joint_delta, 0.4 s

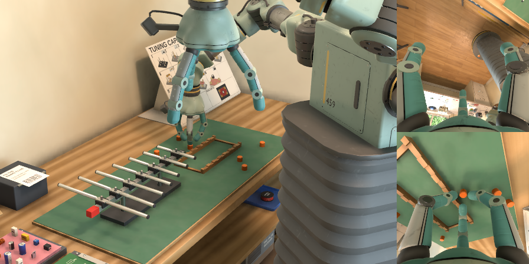R joints 79 102 -117 92 -105 61 -93, 202 -650 49, 0 0 -100, -41 -91 0, 25, tips 0 -20 146, 18 10 147, -17 10 147. L joints 132 28 -109 66 -109 136 -104, 525 227 535, 0 0 -100, 0 -100 0, 142, tips 0 82 147, 71 -41 147, -71 -41 147. Torso joints 485. Base. Camera 911 1122 906, -35 -85 -40, -92 38 1

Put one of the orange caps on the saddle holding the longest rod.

R493475460478531444515499t500500500i500500500m500500500 L500500500501500500500500 B500500500
